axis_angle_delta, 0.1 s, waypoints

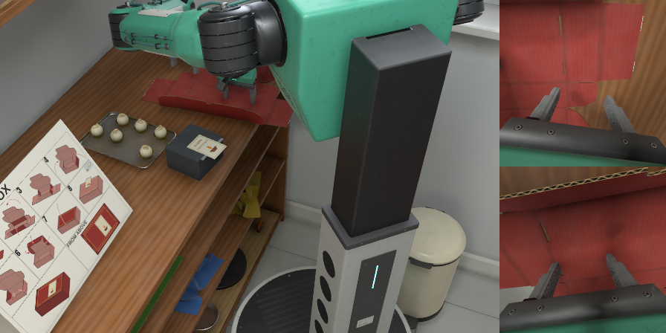R 561 61 835, 17 -13 -98, 60 80 0, 75. L 720 187 881, 2 0 -100, 75 66 2, 72. Base. Camera -883 567 1999, 68 -25 -69, -35 -94 -1

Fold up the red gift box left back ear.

right position: -0.1 -0.1 -1.2; rotation: 0.96 -0.22 0.15 0.4; gripper: 7.5
left position: 1.3 -0.3 -0.7; rotation: -0.03 0.23 0.97 6.5
base: 0.0 0.0 0.0
